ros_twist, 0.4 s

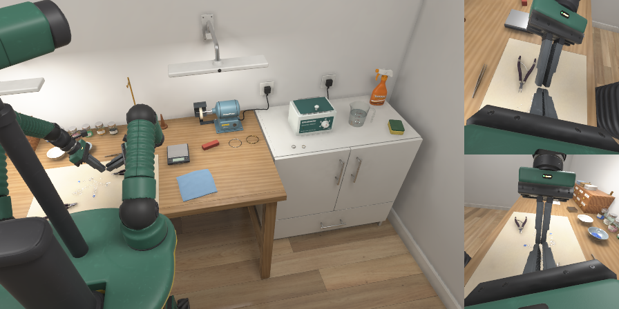R 544 3 110, 1 87 -50, 95 15 28, 8. L 541 37 111, 0 -50 -86, -100 1 0, 2. Base. Camera -584 -385 1103, 74 -11 -66, -16 -99 -3

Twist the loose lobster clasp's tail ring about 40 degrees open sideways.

right_twist: {linear: {x: -0.006, y: -0.001, z: -0.002}, angular: {x: 0.01, y: 0.52, z: -0.28}}
right_gripper: {position: 0.009}
left_twist: {linear: {x: 0.000, y: 0.000, z: 0.000}, angular: {x: 0.00, y: 0.00, z: 0.00}}
left_gripper: {position: 0.004}
cmd_vel: {linear: {x: 0.000, y: 0.000}, angular: {z: 0.000}}
